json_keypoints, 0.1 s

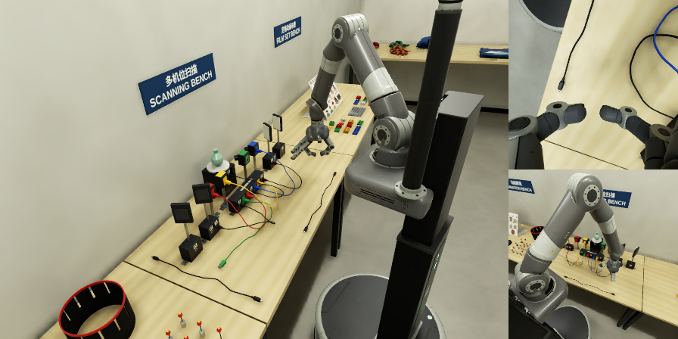R 488 -208 135, -1 -7 -100, 81 58 -5, 17, tips 0 -22 158, 30 125 157, 0 19 160, -30 125 157. Base. Camera -272 1027 956, 60 -60 -52, -74 -67 -8
{"arm": {"points": [488.7, -199.7, 254.3, 472.6, -218.5, 135.4, 502.8, -196.7, 133.7], "thumb": [0.0, -21.7, 157.8], "index": [30.3, 124.6, 157.0], "middle": [0.0, 18.9, 160.5], "ring": [-30.3, 124.9, 156.8]}, "base": [0.0, 0.0, 0.000]}

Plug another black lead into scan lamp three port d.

{"arm": {"points": [452.0, -235.8, 227.4, 435.1, -246.1, 107.6, 469.1, -230.7, 107.3], "thumb": [0.0, -22.3, 157.8], "index": [30.3, 125.1, 157.2], "middle": [0.0, 18.8, 160.5], "ring": [-30.3, 124.8, 156.8]}, "base": [0.1, 0.0, 0.000]}
